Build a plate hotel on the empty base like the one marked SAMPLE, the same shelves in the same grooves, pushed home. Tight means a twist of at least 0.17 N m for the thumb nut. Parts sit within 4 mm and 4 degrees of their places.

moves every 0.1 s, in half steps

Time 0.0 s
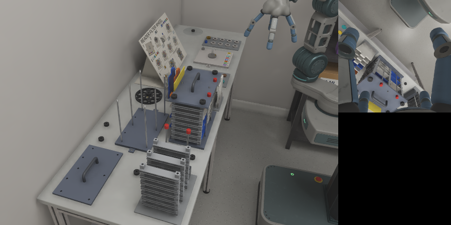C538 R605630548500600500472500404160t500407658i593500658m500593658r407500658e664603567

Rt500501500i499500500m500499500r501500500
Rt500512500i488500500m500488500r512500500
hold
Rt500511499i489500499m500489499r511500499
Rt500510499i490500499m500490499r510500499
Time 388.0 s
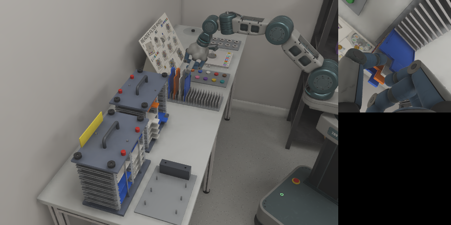C538 R529694589467594510469499405042t500467657i489500637m500529657r523500598e614625550

hold
hold
hold
Rt500511500m500493501
Rt500511502m500488497
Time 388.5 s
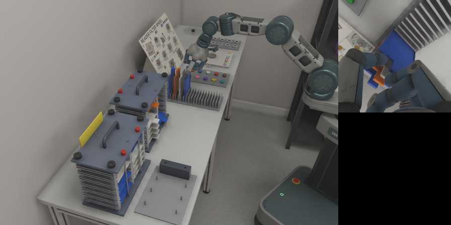C538 R528695589467594511468500405039t500470657i489500637m500528658r523500598e614625550

Rt500514499m500485494
Rt500517496m500484493
Rt500520493m500485492
hold
Rm500483491
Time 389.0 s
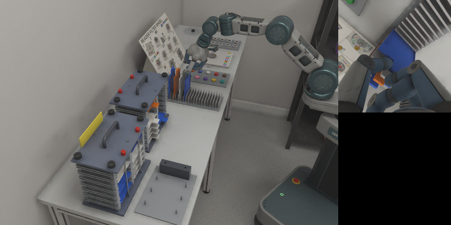C538 R529695589467594511468500405022t500482659i489500637m500523657r523500598e614625550

Rt500514493m500480490
hold
Rt500514494
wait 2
Ri504500506
hold
Ri504500506
Ri502500503
Ri504500505
Ri505500506
hold
Ri503500503
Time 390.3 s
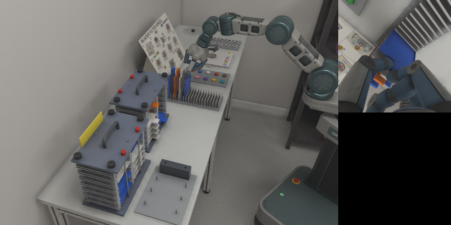C538 R529695589467594512468500405022t500483659i493500643m500524657r523500599e614625550

Ri505500504
Ri507500505
Ri509500507
Ri511500508
R499498498i512500509
R495478483
R488456464498500501500
R487444451497508503500
R493446449494518507500
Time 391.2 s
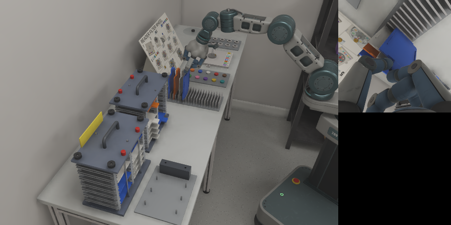C538 R526686581466593511464498407022t500482659i493500644m500524657r523500599e614623546

R505462446489530509500
R517478440483542512500e539450465
R534496433476556515500
R548508424468568516500
R553518418462572519500
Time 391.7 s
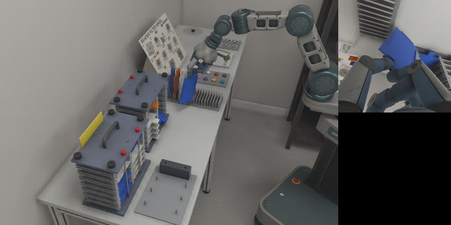C538 R533684563458590511427474437022t500482659i494500644m500524657r523500599e625609535

R549524417461574521500
R542530421458574525500
R533532422457572527500
R525532423456570530500
R516532427454570535500
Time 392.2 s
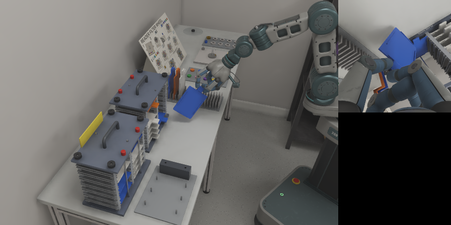C538 R541691544444582511418443501022t500482659i494500644m500524657r523500599e639601521

R509534431451568539500
R507536436450564541500
R506538443448560545500
R504540450446556546500
R503542457446552546500
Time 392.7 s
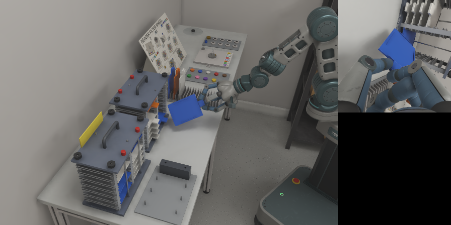C538 R542700528423561516464436568022t500482659i494500644m500524657r523500599e635602509

R502542460447548547500
R498540461447544549500
R495538465447540547500
R492536471447534547500
R489534479450530546500
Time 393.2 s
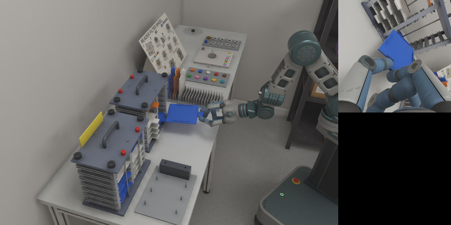C538 R541711518409532526520480596022t500482659i494500644m500524657r523500599e618618495

R481524491461522537500
R472512501474514525500
R475504509486508513500
hold
hold
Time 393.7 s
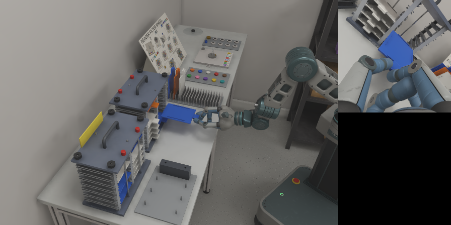C538 R536713518407522530530501595022t500482659i494500644m500524657r523500599e617630489

hold
hold
hold
R498500505498500496500
R497500508498500495500
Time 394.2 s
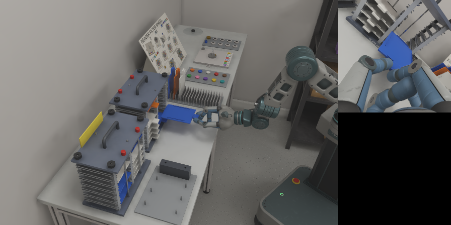C538 R536713518407523530531501595022t500482659i494500644m500524657r523500599e617630490

R499500507
hold
hold
hold
hold
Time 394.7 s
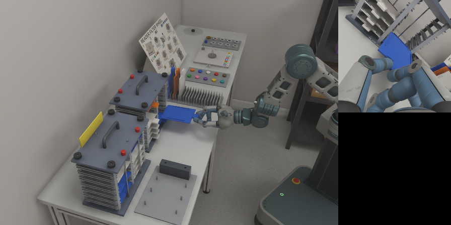C538 R536713519408525529531501595022t500482659i494500644m500524657r523500599e616628491

hold
R500500500499500503500
R500500500500500504500
R500500500501500506500
R499500498501500506500
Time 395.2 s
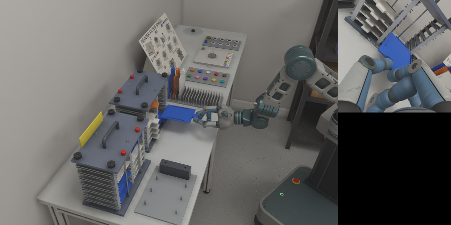C538 R536713519407522529530502595022t500482659i494500644m500524657r523500599e616630491

R502502499502500504500
hold
hold
hold
R492500501501500502500
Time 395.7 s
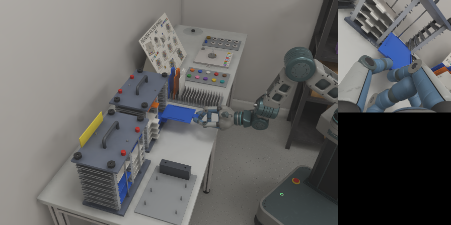C538 R536713519407521530530501595022t500482659i494500644m500524657r523500599e616631491

R485500505
R481500506501500502500
R483500505501500502500
R490500502
hold
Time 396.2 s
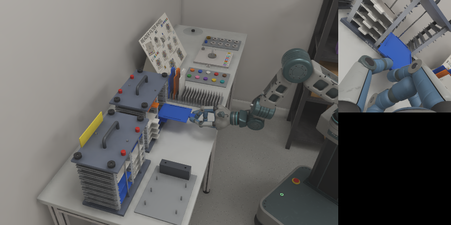C538 R532713520406519530530501595022t500482659i494500644m500524657r523500599e614633491

hold
R479498507
R454498514
R431500522
R422500526501500502500
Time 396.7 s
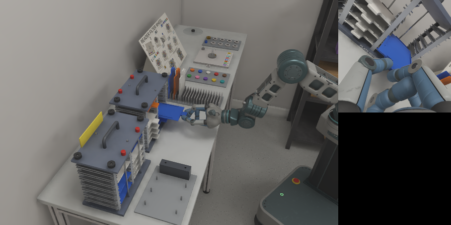C538 R523713523406519530531501595022t500482659i494500644m500524657r523500599e611635493

R416500528
R417500525
R435498520
R454498514
R467498510
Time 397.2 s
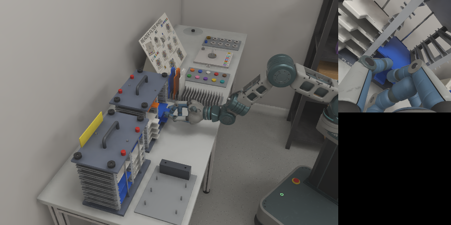C538 R504713529406518530531501595022t500482659i494500644m500524657r523500599e605642498

R475498509
R486500504
Ri500500502
Ri501500503
Ri502500504
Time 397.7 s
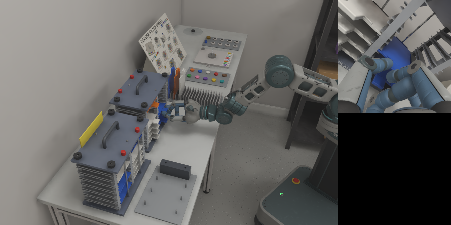C538 R501713530406518530531501595022t500483659i492500643m500524657r523500599e604643499

Rt500498498i495500493m500503499
Rt500490498i492500492m500508500
Rm500507499
Rt500491497m500507500
Rt500488500m500501501
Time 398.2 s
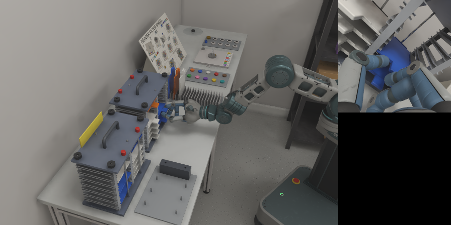C538 R501713530406518530531501595040t500472656i489500639m500531657r522500598e603643499

Rt500493501i496500496m500498501
hold
Rt500501500
hold
Rm500499500
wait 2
R527498492503500497500
